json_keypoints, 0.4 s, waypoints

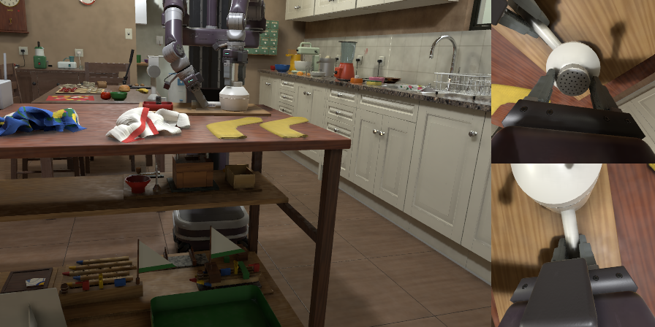R 556 -103 893, 0 53 -85, 100 -1 0, 25. L 557 15 979, 0 0 -100, -62 79 0, 67. Base. Camera 2162 -284 1091, -94 21 -26, 21 98 4
{"right": {"points": [555.4, -165.7, 995.5, 533.2, -102.4, 893.4, 578.6, -102.9, 893.3]}, "left": {"points": [557.0, 14.4, 1099.4, 530.1, 48.9, 979.5, 584.1, -19.6, 979.4]}, "base": [0.0, 0.0, 0.000]}

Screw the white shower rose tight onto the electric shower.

{"right": {"points": [555.4, -165.7, 995.4, 545.7, -102.5, 893.3, 565.7, -102.8, 893.2]}, "left": {"points": [557.5, 14.7, 1099.5, 542.5, 32.7, 979.4, 572.5, -3.6, 979.5]}, "base": [0.0, 0.2, 0.000]}
